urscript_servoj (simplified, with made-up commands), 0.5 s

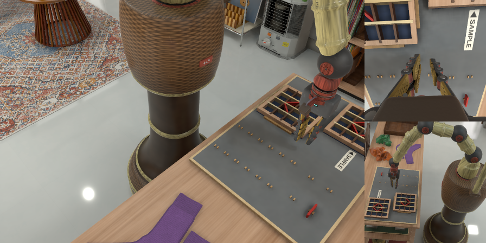R joints -4 43 29 83 1 25 -91, 621 47 77, -1 0 -100, 100 9 -1, 22. Torso joints 393. Base. Camera 917 -680 843, -55 44 -71, 63 78 0
servoj([-0.0754, 0.7485, 0.5145, 1.4482, 0.0113, 0.4315, -1.5953])
rq_move(212)
set_torso([0.393])
set_base([0.000, 0.000, 0.0000])

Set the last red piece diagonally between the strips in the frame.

servoj([0.0668, 0.9238, 0.4003, 1.2041, -0.0030, 0.6077, -1.7247])
